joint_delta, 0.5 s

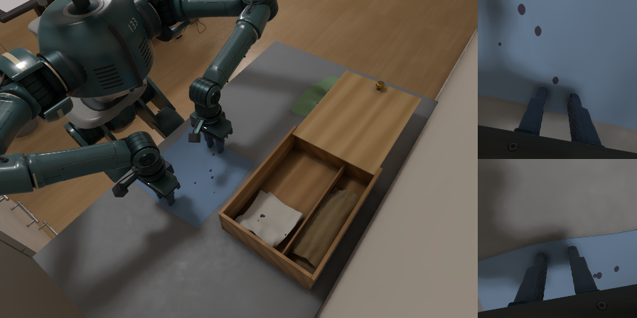R joints 110 44 -121 119 -84 69 158, 388 -176 14, -1 0 -100, -100 -3 0, 28. L joints 101 20 -108 109 -84 74 -2, 383 34 14, 0 0 -100, -100 -3 0, 28. Torso joints 258. Base. Camera 833 -355 739, -40 43 -80, 79 62 -6

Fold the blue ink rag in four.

R497502498500496496503491 L498499498499497498501490
